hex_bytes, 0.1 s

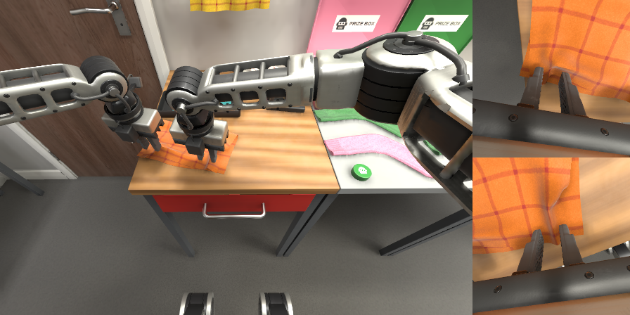R -73 410 325, 3 99 14, 98 0 -22, 24. L -223 411 363, 3 99 14, 98 0 -22, 23. Base. Head 0 52. Camera 1249, 0 79 62, 100 0 0

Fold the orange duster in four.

80C7FE791800800800C9380780278C800800800C94800800800800800
